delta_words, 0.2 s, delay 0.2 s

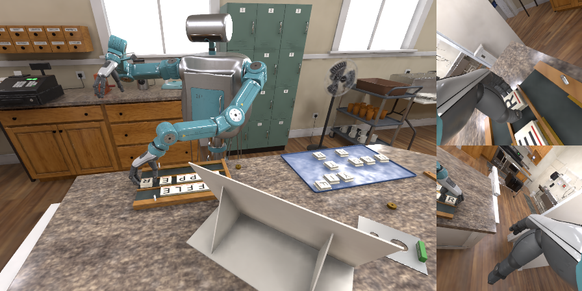R -498 228 941, 0 100 0, -42 0 -91, 96, tips 15 -12 123, 21 106 124, 4 106 125. L -289 503 636, 1 100 -10, 99 0 16, 40, tips 14 -18 125, 20 -73 125, 4 -73 125. Base. Camera 542, 0 48 88, 100 1 0

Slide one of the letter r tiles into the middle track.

R right 0 L right 22 down 6 away 2 tipaway 6 tipleft 1 close 15t501496499i500502499m500502499 B500500500
